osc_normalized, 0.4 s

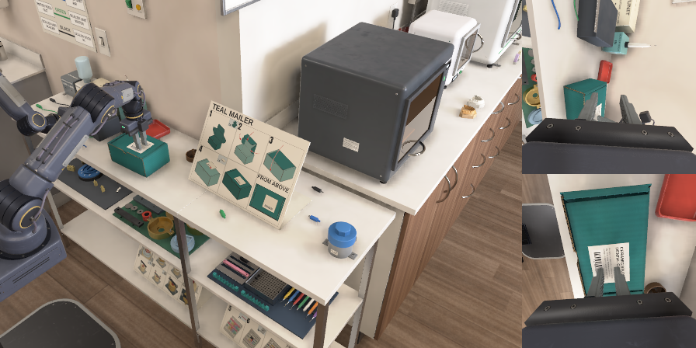R 593 -47 959, 4 0 -100, 100 6 4, 18. L 490 101 1038, 88 6 -47, 47 3 88, 40. Base. Camera -254 -1287 1937, 62 49 -62, 62 -79 -1

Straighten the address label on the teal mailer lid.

[0.109, 0.008, -0.050, 0.000, 0.000, 0.000, 0.67, 0.000, 0.000, 0.000, 0.000, 0.000, 0.000, 0.27, 0.000, 0.000, 0.000]
